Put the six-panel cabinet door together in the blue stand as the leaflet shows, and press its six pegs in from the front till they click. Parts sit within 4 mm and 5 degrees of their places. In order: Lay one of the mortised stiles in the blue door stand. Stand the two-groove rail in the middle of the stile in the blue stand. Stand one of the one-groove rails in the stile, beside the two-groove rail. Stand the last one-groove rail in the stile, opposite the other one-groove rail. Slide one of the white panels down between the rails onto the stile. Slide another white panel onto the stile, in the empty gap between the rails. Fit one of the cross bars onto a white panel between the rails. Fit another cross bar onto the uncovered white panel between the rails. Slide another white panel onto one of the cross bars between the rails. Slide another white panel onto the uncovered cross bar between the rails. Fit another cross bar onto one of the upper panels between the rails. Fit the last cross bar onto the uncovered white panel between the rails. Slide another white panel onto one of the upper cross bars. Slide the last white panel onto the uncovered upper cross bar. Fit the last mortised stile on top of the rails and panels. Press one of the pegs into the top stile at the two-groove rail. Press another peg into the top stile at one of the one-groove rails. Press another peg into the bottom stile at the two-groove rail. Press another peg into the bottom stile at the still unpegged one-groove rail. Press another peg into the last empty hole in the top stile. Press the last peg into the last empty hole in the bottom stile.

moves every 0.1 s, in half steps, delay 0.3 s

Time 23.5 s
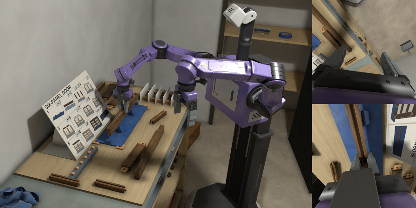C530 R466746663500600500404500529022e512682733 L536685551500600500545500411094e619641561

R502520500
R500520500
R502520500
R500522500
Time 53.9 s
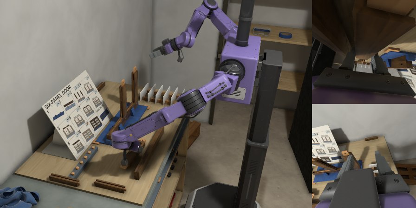C530 R503683723417549525528500596060e587632781 L487754595525571566407500536044e544670558

R522396565e571504531
R520414555e554506521
R515436540e537504513
R510464521e517502506
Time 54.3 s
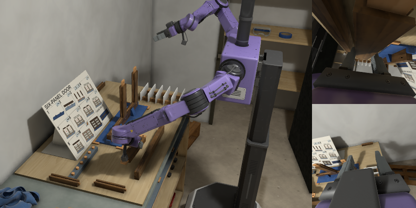C530 R508662735417549525529500596060e602632790 L487749595526571566407500536044e546668557

R503484508
hold
hold
hold
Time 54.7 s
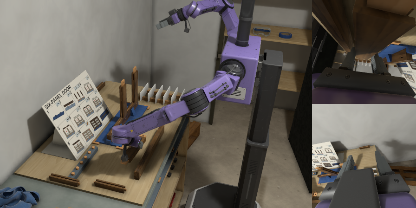C530 R511650743417549525529500596060e610632793 L487749595526571566407500536044e546668557

hold
hold
L498476502501504512500
L491452505501508526500
L480432516500518550500
